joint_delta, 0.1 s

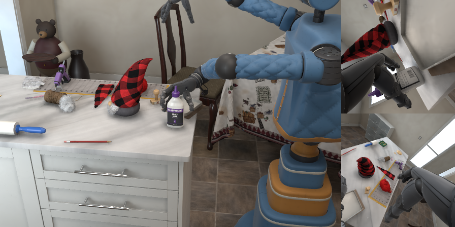R joints 110 20 -70 79 68 -98 55, 591 -91 1271, 0 0 -100, 100 0 0, 96, tips 17 -13 122, 29 106 124, 6 107 125, -18 107 121. L joints 93 4 -116 83 38 -114 54, 562 159 991, 1 93 -38, -100 1 0, 92, tips 17 12 122, 28 -95 127, 6 -98 125, -17 -97 121. Torso joints 385. Camera 414 1531 1715, 11 -87 -48, -99 -13 1

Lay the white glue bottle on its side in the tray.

L496519494512492506505497t500492502i501493498m500500500r500500500
